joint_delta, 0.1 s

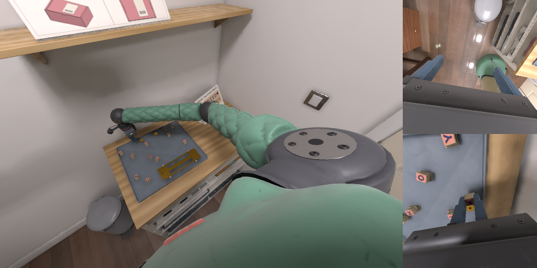R joints 58 24 -75 79 61 -86 -44, 846 -49 52, 0 0 -100, 99 11 0, 18. L joints -10 83 4 129 80 -89 38, 523 506 284, 0 0 -100, 0 -100 0, 110. Torso joints 828. Base. Head -38 49. Camera 124 -43 783, 50 -41 -76, -62 -78 1

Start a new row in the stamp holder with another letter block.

R506522511534509478520491 L500500500500500500501500 B500500500 E501500
